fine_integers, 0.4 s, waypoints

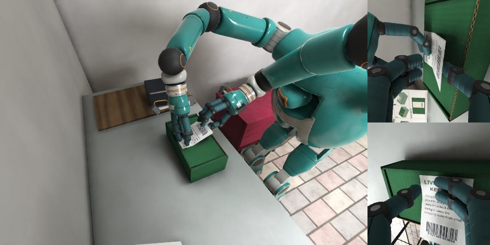R 604 -3 94, 1 38 -92, 0 -92 -38, 18, tips 0 -19 146, 12 16 146, -12 17 146. L 522 -19 116, 88 0 -47, -47 1 -88, 25, tips 0 25 146, 12 -17 146, -12 -17 147. Base. Camera 755 340 530, -29 -66 -70, -92 40 0
60403,-346,9380,-27505,74,-143,1793,0,-1892,14559,1151,1572,14569,-1152,1651,14593,52244,-1875,11569,-15570,15682,-9305,2461,0,2504,14630,1151,-1654,14632,-1151,-1680,14668,0,0,0

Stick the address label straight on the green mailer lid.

60427,-422,8329,-27536,66,-32,3179,0,-1962,14509,1151,3223,15012,-1151,2694,14989,51168,-1842,11569,-16306,16339,-8633,1771,0,1760,14426,1152,-1671,14628,-1152,-1668,14582,43,-17,0
